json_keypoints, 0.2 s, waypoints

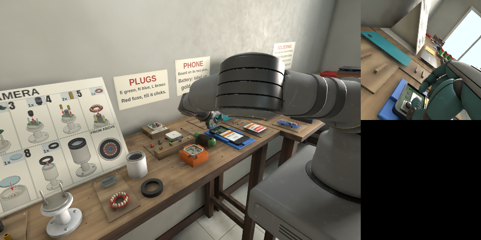R 482 -39 38, 18 -33 -93, -5 -94 32, 5, tips 15 26 90, 15 52 92, 5 37 61. Base. Camera 16 469 357, 75 -54 -39, -60 -80 -5
{"arm": {"points": [460.6, 0.2, 149.5, 482.4, -27.1, 34.0, 481.1, -51.1, 42.2], "thumb": [14.7, 26.3, 90.5], "index": [14.8, 52.3, 91.8], "middle": [5.5, 36.5, 60.5]}, "base": [0.0, 0.0, 0.000]}

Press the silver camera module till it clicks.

{"arm": {"points": [472.6, 25.2, 153.7, 480.7, -24.9, 44.2, 480.1, -47.6, 57.7], "thumb": [14.2, 26.1, 90.9], "index": [14.5, 52.1, 91.7], "middle": [5.5, 36.5, 62.5]}, "base": [0.3, 0.4, 0.000]}
